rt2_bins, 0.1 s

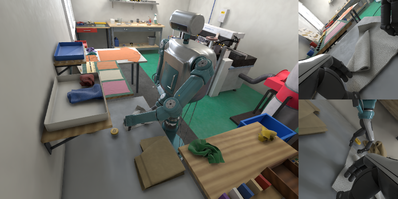R 279 80 26, 7 0 -100, 100 -1 7, 36, tips 15 21 124, 21 72 125, 4 72 125. L 476 98 26, 0 -7 -100, -4 100 -7, 36, tips 15 -21 124, 21 -72 125, 4 -72 125. Base. Camera 667 834 860, -35 -73 -59, -92 38 7

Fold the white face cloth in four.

0 128 128 126 128 128 128 159 128 128 128 128 128 128 128 128 128 127 128 125 129 129 130 159 128 128 128 128 128 128 128 128 128 128 128 128
